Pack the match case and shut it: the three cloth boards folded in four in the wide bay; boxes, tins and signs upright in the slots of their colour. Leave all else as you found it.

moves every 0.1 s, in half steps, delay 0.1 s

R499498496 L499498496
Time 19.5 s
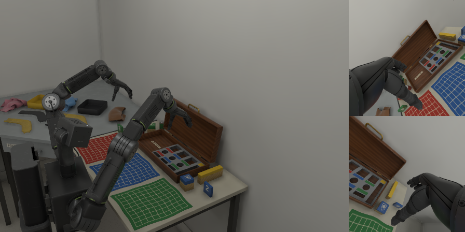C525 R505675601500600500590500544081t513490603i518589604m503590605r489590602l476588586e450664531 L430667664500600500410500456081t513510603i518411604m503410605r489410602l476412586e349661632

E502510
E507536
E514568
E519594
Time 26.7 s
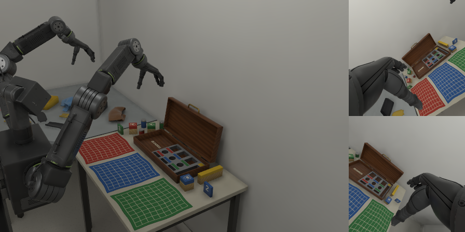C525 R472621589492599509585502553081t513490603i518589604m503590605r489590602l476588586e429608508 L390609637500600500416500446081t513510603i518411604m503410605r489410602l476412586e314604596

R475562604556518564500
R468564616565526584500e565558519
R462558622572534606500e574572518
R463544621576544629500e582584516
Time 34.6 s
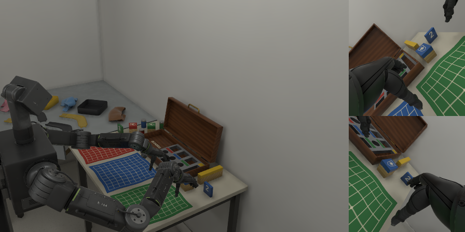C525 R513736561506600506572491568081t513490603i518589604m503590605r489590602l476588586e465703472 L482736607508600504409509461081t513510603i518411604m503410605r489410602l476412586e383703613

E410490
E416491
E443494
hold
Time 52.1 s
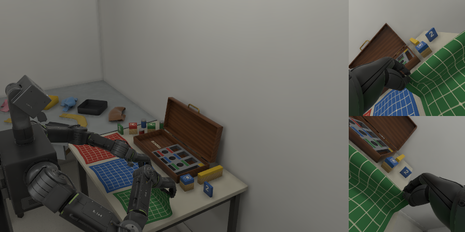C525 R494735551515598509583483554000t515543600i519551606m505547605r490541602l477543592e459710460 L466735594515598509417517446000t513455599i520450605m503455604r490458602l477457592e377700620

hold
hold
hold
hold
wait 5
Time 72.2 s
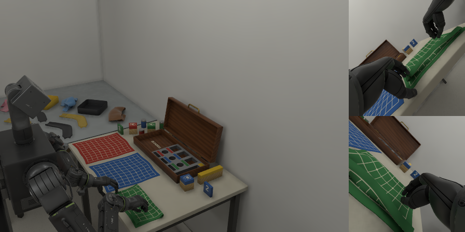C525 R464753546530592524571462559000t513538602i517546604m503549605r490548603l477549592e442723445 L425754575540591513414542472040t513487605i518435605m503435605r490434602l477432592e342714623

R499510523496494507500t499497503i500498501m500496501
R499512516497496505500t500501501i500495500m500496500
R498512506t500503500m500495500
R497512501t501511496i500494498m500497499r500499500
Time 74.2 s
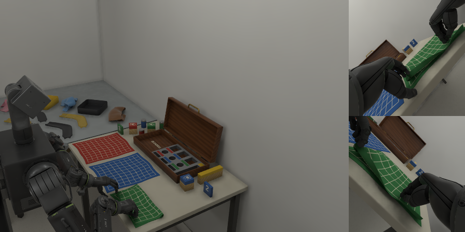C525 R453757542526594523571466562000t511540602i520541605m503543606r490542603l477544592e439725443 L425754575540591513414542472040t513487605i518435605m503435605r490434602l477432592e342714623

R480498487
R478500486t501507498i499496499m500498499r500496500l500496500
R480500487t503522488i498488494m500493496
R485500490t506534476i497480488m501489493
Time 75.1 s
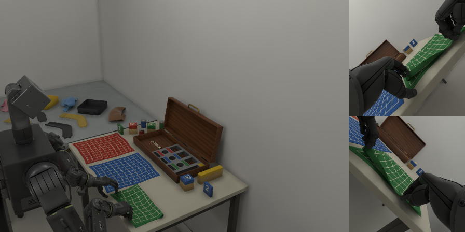C525 R448757539526594523571466562000t510545600i517533601m505547607r490538603l476540592e436725440 L425754575540591513414542472040t513487605i518435605m503435605r490434602l477432592e342714623

R498496499500496500500t509531477 L495500497t500501500i500499500m500499500r500499500l500499500
R497492498500492500500 L489502495501502503500
R498488496500488500500 L484502495500504504500t500502500i500498500m500498500r500498500l500498500
R496488495500488500500 L481502492498506506500
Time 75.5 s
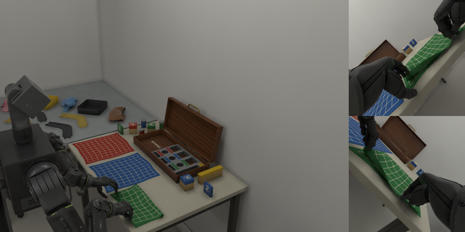C525 R448756539525594523569466563000t510546600i517534602m503548608r490538603l476540592e437724439 L424755574540591513413542472041t513488605i518434605m503434605r490433602l476431592e342714623

R497486493500486500500m502482490 L481504492498506506500t500502500i500497500m500498500r500498500l500498500
R496486495500486500500 L479504491498508506500
R500482496497484501500t508526481i499488492m502484491r500501500 L481506492t500502500m500498500
R507472497496480502500t506511493i500497498m501490494r500504500l499504500 L484508495m500499500r500499500
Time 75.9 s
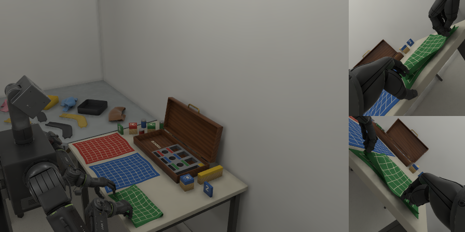C525 R448754538523594525564466569000t510547600i517534602m502548608r490538603l476540592e439721437 L421755573537592511411538475046t513489605i518431605m503432605r490431602l476429592e340713623

R513466499495476504500t503491502i501509502m501498497r500506499l499510501 L487510494i500499500m500499500r500498500l501499500
R516460501494474506500t502482505i501514502m501502498r500509500l500508500 L489512495t500501500m500499500
R516458501491474506500t500483506i501511502m501502500r500508500 L489514495t500502500i500498500l500498500
R517458499491474506500t500482506i501512503m501504500r500507500l501505499 L488514497m500499500
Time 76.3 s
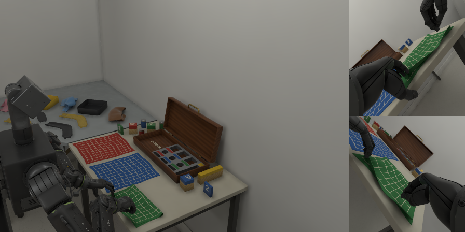C525 R450749538518595525555470578000t511544600i518540602m502547605r490545602l476548592e444715435 L419757572537593510411538476048t512491605i518430605m503430605r489429602l477428592e338714623

R513464499494478506500t501485504 L489512498t500501500
R507476500 L492506497
R503488499499494502500i499501500
Rt501499500
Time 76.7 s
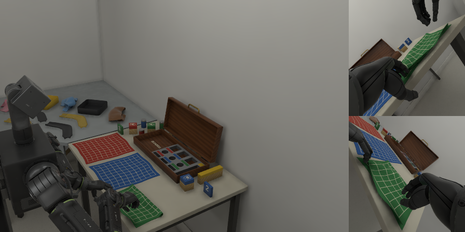C525 R452744538512597523547474584011t511528605i519551605m503551605r490551602l477552592e450707434 L418759572536593510411538476050t512492605i518429605m503430605r489429602l476427592e337714623

Rt501500500
Rt501500500i499500500
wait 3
R498500499
hold
hold
R501504513496484500500t501497500i500504500m500504500r500504500l500504500
R503506525493470500500t501498500i500502500m500503500r500503500l500503500e526482522
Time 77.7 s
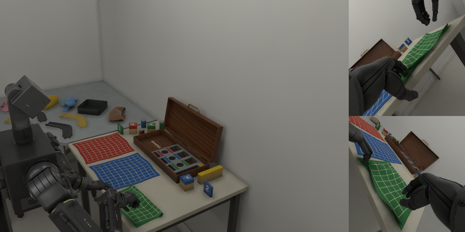C525 R452744538512597523547474585011t512528605i518551605m503551605r490551602l477553592e450707434 L418759572536593510411538476050t512492605i518429605m503430605r489429602l476427592e337714623

R503508535490458501500t500493500i500507500m500507500r500507500l500507500
R504508538490454501500t500498500i500502500m500502500r500502500l500502500
R506508539490452501500t500493500i500506500m500506500r500506500l500506500
R506506539492452502500t500498500i500501500m500501500r500502500l500501500
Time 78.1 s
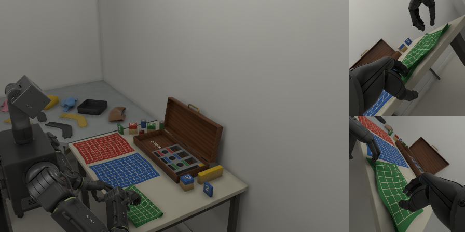C525 R453746543508598520529479593021t513523605i518556605m503556605r490556602l477558592e454704438 L418759572536593510411538476050t512492605i518429605m503430605r489429602l476427592e337714623

R506506539492452502500t500493500i500507500m500506500r500507500l500507500
R506506539492454502500t500499500i500501500m500501500r500501500l500501500
R506506539490454501500t500494500i500506500m500506500r500506500l500506500
R504506541490454501500t500499500i500501500m500501500r500501500l500501500
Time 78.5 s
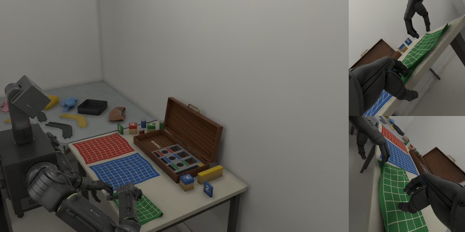C525 R453747549502599516503484599030t513518605i518561605m503560605r490561602l476563592e460701445 L418759572536593510411538476050t512492605i518429605m503430605r489429602l476427592e337714623

R504506541490452501500t500493500i500507500m500507500r500507500l501506500
R503506540490452501500t500499500i500501500m500501500r500501500l501501500
R503510533491456499500t500494500i500506500m500506500r500506500l501505500
R500516526491460499500t500499500i500501500m500501500r500501500l500501500
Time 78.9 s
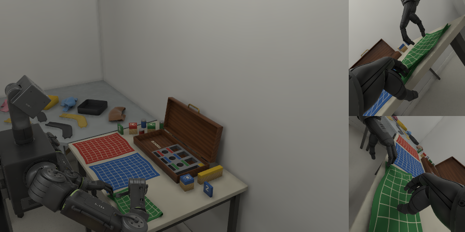C525 R454749557498600509473491596039t512514605i518565605m503565605r490566602l477567592e466698459 L418759572536593510411538476050t512492605i518429605m503430605r489429602l476427592e337714623

R500520522492462497500t500493500i500507500m500507500r500506500l500507500
R499520521491464496500t500498500i500501500m500501500r500501500l500502500
R499522521492464495500t500493500i500506500m500506500r500506500l500503500
R500522519492466495500t500491500i500509500m500509500r500509500l500507498
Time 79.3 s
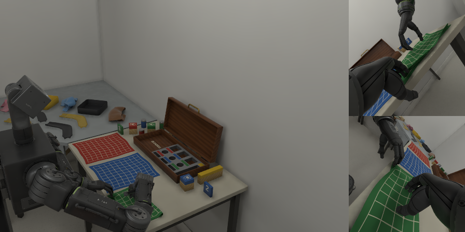C525 R455752560498600504453496588048t512509605i518570605m503570605r490570602l477572592e467699468 L418759572536593510411538476050t512492605i518429605m503430605r489429602l476427592e337714623

R500520512493474496500
R498518506
R499516502
R498516499
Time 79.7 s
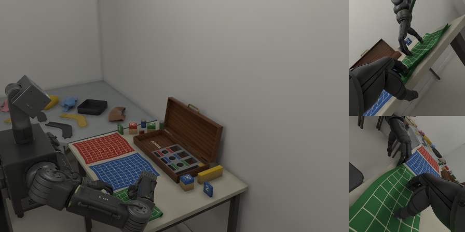C525 R455756563500600500441500581065t512501605i518578605m503578606r490578602l477579590e466699472 L418759572536593510411538476050t512492605i518429605m503430605r489429602l476427592e337714623

R498512499e501500503
R498510499
R498508499
R499508497
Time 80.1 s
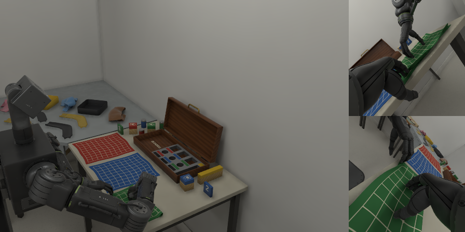C525 R455758563500600500441500581066t512500605i518579605m503579605r490579602l477580590e466700473 L418759572536593510411538476050t512492605i518429605m503430605r489429602l476427592e337714623

R499506497i500499500r500499500l500499500
Rt501508500i500496500m500498500r500495500l500496502
Rt501515500i500492500m500496500
Rt501516500i500491500m500494500r500495500l500496501
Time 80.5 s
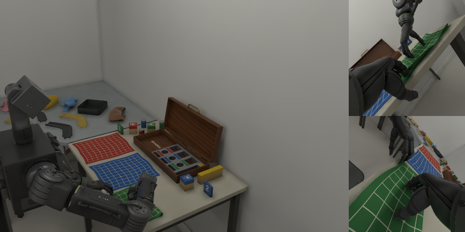C525 R455758563500600500441500581065t512501605i518578605m503579605r490577602l477578590e466700473 L418759572537593510411538476050t512492605i518429605m503430605r489429602l476427592e337714623

Rt501510500r500495500l500496501
Ri500495500m500495500r500493500l500494500
Rt500503499i500496500m500495500r500493500l500493500
Rt500502499m500495500r500494500l500494500
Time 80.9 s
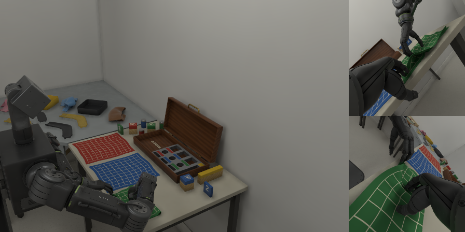C525 R455758563500600500441500581048t513512605i518571605m503573605r490570602l477572592e466700473 L418759572537593510411538476050t512492605i518429605m503430605r489429602l476427592e337714623

Rt500501500r500496500l500496500
Ri500497500m500497500r500496500l500497500
Rm500497500
Rl500498500
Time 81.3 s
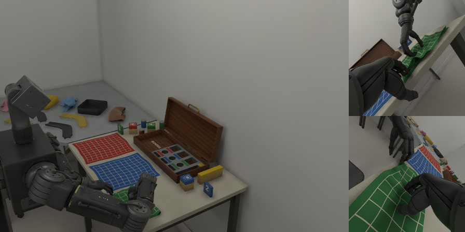C525 R455758563500600500441500581044t513512604i518568605m503569605r490564602l477565592e466700473 L418759572537593510411538476050t512492605i518429605m503430605r489429602l476427592e337714623

Rr500498500l500498500
Rm500498500
hold
Rl500499500 Lt500502500i499499500m500498500r500498500l500499500
Ri500498500 L496496502500502500500
Rr500499500 L492492505t500503500i500497500m500497500r500497500l500498499
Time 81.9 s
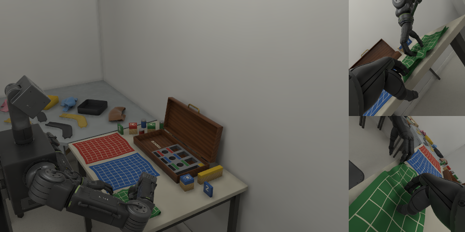C525 R455758563500600500441500581042t513513605i518567605m503566605r490561602l477563592e466700473 L418759572537593510411538476052t512493605i518429605m503429605r489428602l476426592e337714623

L490488505500504500500
Rm500499500 L490486505500504500500t500503500i500497500m500497500r500497500l500497499
Rl500499500 L490486505500504500500i500498500l500496499
L490486505500504500500t500503500i500497500m500497500r500497500l500495498
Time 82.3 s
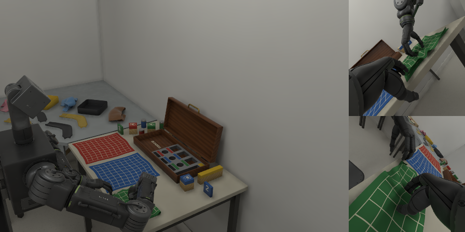C525 R455758563500600500441500581041t513513605i518566605m503566605r490560602l477562592e466700473 L416757573537593509410538478058t512496605i518426605m503426605r489425602l477425592e335713624

L491486506500506500500
L493486507500506500500t500503500i500497500m500497500r500497500l500497499
Rm500499500 L493486507500508500500
L492486509500508500500t500503500i500498500m500497500r500497500l499496498
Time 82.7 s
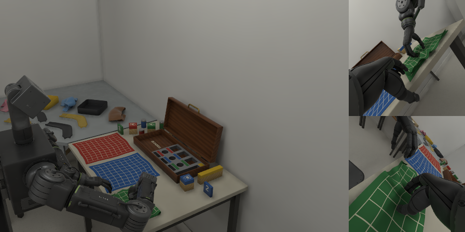C525 R455758563500600500441500581041t513513605i518566605m503566605r490560602l477561592e466700473 L415755574537593508410538480064t512498605i518423605m503423605r489422602l477423591e333710626

L493484507500508500500
L495484508500508500500t500502500i500498500m500498500r500498500l500498499
L495484508500506500500
L495486508500506500500m500499500r500499500
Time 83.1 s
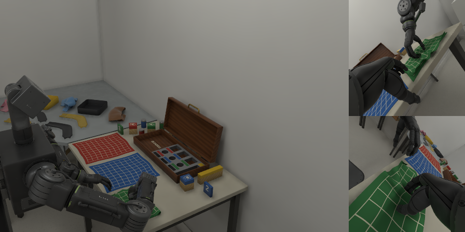C525 R455758563500600500441500581041t513513605i518566605m503566605r490560602l477561592e466700473 L414752576537593506409538485069t512501605i518420605m503420605r489420602l477421590e330705628

hold
L497494501
hold
L498498499
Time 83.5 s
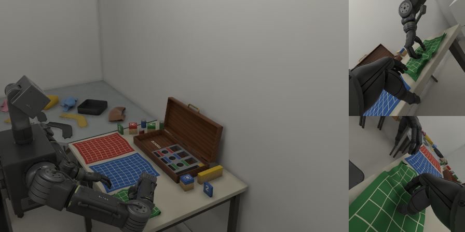C525 R455758563500600500441500581041t513513605i518566605m503566605r490560602l477561592e466700473 L413751576537593506408538487069t512502605i518420605m503420605r489419602l477421590e329704629

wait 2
Rr500501500l500501500
Rt500498500i500502500m500502500r500506500l500506500
Rt500495500i500504500m500505500r500510500l500510500
Ri500505500r500510500l501508500
Rt500494500i500505500m500505501
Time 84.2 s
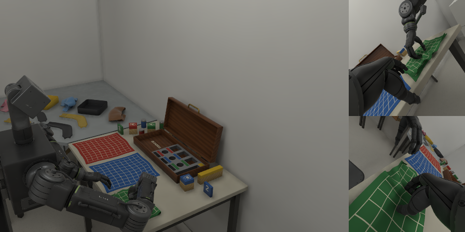C525 R455758563500600500441500581045t513511605i518568605m503568605r490567602l477569592e466700473 L413751576537593506408538487069t512502605i518420605m503420605r489419602l477421590e329704629

Ri500504500m500504501l500503500
Rt500496500i500503500
Rt500499500i500501501m500502501r500499500l499501500
Rt500505500i500498500m500499500r500494500l500494500
Rt501513499i500493500m500497500
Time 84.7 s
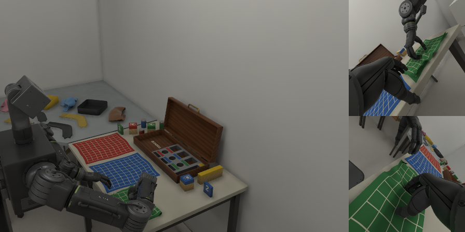C525 R455758563500600500441500581052t512507605i518571606m503571605r490571602l477573592e466700473 L413751576537593506408538487069t512502605i518420605m503420605r489419602l477421590e329704629

Rt501519498i500490499m500495500
Rt501519497i500490499m500494499r500497500l500498500
Rt501515497i500489499m500493499r500495500l500496500
Rt500506499m500494500r500493500l500494500
